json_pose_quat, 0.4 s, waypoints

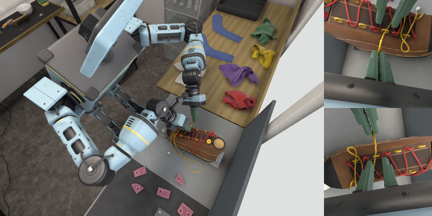R 562 -2 142, 57 23 -79, 81 1 58, 18. L 574 70 128, 48 -57 -66, -81 -1 -59, 3. Base. Camera 652 -301 876, -29 40 -87, 84 54 -4
{"right": {"position": [0.562, -0.002, 0.142], "rotation": [0.138, 0.641, 0.696, 0.292], "gripper": 0.018}, "left": {"position": [0.574, 0.070, 0.128], "rotation": [0.007, -0.577, 0.705, -0.411], "gripper": 0.003}, "base": [0.000, 0.000, 0.000]}

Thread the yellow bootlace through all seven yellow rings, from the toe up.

{"right": {"position": [0.559, -0.021, 0.153], "rotation": [0.110, 0.627, 0.702, 0.320]}, "left": {"position": [0.575, 0.152, 0.162], "rotation": [0.065, -0.609, 0.702, -0.362], "gripper": 0.000}}
